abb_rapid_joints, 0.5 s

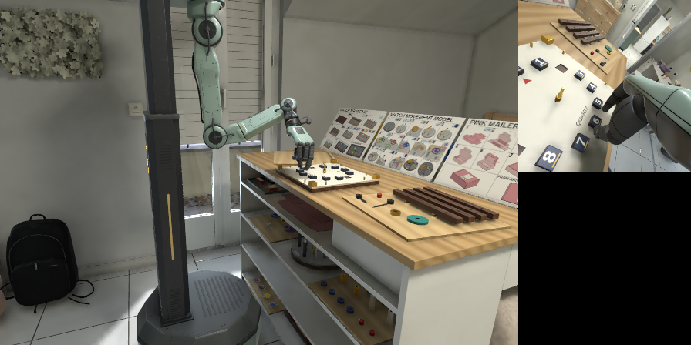R joints 11 -3 119 -39 -105 65, 428 -190 71, -2 -2 -100, -1 -100 2, 20, tips 20 29 149, 20 84 150, 8 52 85, -13 49 77. Torso joints 725. Base. Camera -206 -1314 371, 35 90 -25, 93 -36 0
MoveAbsJ [10.7,-3.0,119.4,-39.1,-105.4,65.3], vmax, fine, tool0;
g_MoveTo 20.0;
Set_thumb [19.6,28.5,148.6];
Set_index [20.1,83.6,149.5];
Set_middle [8.3,51.6,85.5];
Set_ring [-13.4,48.8,76.9];
Set_torso [725.0];
Set_base [0.0,0.0,0.0];

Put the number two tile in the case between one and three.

MoveAbsJ [10.6,-2.2,121.8,-39.2,-107.8,63.5], vmax, fine, tool0;
g_MoveTo 20.2;
Set_thumb [19.5,28.9,148.6];
Set_index [20.1,83.0,149.4];
Set_middle [8.3,52.1,89.0];
Set_ring [-13.4,48.6,79.5];
Set_base [0.1,0.0,0.0];
